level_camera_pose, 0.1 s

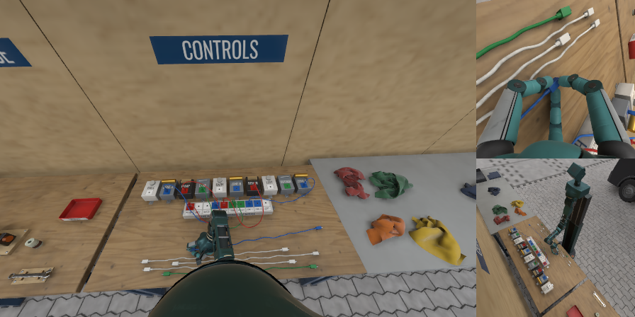R -220 858 223, -71 70 -6, -43 -36 83, 13, tips 0 -14 151, 13 7 151, -14 8 151. Base. Camera 876, 0 71 70, 100 0 0
R445714306429570494457464583013t500500500i500500500m500500500 B500500500

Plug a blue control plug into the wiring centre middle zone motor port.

R445716306430571494458465584000t500509495i487493492m514492492
